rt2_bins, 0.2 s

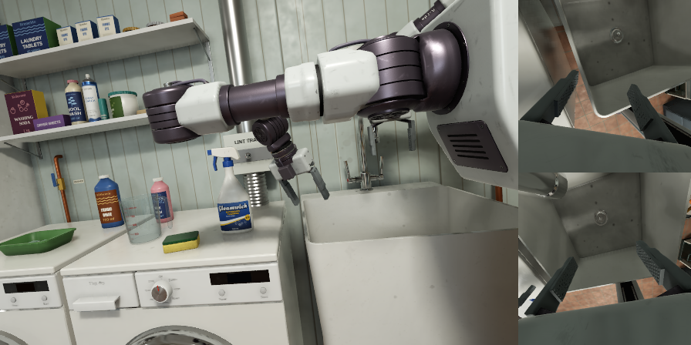R 510 60 493, 0 0 -100, 0 -100 0, 104. L 368 332 397, 24 -36 -90, -49 -85 21, 85. Camera -364 356 562, 98 15 -10, 13 -98 -13

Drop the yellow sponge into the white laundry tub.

0 128 128 128 128 128 128 0 113 160 139 132 129 113 46
